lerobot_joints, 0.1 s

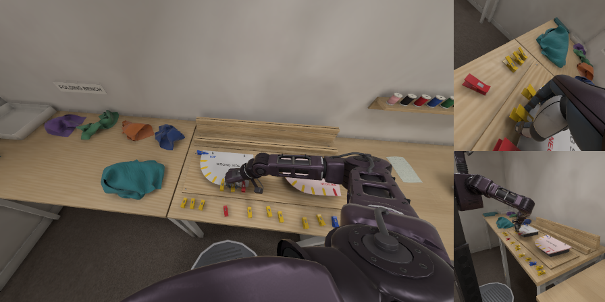R joints 48 53 -86 109 68 -35 -19, 380 -96 54, -1 1 -100, 31 95 0, 10, tips 12 22 105, 13 51 106, 5 37 56, -8 35 50, -18 34 45. Torso joints 768. Base. Head -12 53. Camera 123 -18 672, 58 -12 -80, -21 -98 0
{"j1.pos": 48.2, "j2.pos": 53.0, "j3.pos": -86.4, "j4.pos": 108.9, "j5.pos": 68.1, "j6.pos": -35.0, "j7.pos": -18.9, "grip.pos": 12, "thumb_x.pos": 12.3, "thumb_y.pos": 21.8, "thumb_z.pos": 104.6, "index_x.pos": 13.1, "index_y.pos": 51.3, "index_z.pos": 106.1, "middle_x.pos": 5.3, "middle_y.pos": 36.6, "middle_z.pos": 55.6, "ring_x.pos": -8.1, "ring_y.pos": 34.8, "ring_z.pos": 49.5, "little_x.pos": -17.9, "little_y.pos": 33.8, "little_z.pos": 45.0, "t1.pos": 768.0, "forward.pos": 0.0, "left.pos": 0.0, "turn_left.pos": 0.0, "pan.pos": -11.9, "tilt.pos": 53.3}

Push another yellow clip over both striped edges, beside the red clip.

{"j1.pos": 48.8, "j2.pos": 54.8, "j3.pos": -85.6, "j4.pos": 112.9, "j5.pos": 66.7, "j6.pos": -36.7, "j7.pos": -16.1, "grip.pos": 31, "thumb_x.pos": 12.3, "thumb_y.pos": 12.8, "thumb_z.pos": 104.6, "index_x.pos": 11.9, "index_y.pos": 63.8, "index_z.pos": 104.8, "middle_x.pos": 5.3, "middle_y.pos": 36.6, "middle_z.pos": 59.6, "ring_x.pos": -8.1, "ring_y.pos": 33.8, "ring_z.pos": 51.5, "little_x.pos": -17.9, "little_y.pos": 32.8, "little_z.pos": 47.0, "t1.pos": 768.1, "forward.pos": 0.0, "left.pos": 0.1, "turn_left.pos": 0.0, "pan.pos": -11.8, "tilt.pos": 53.3}
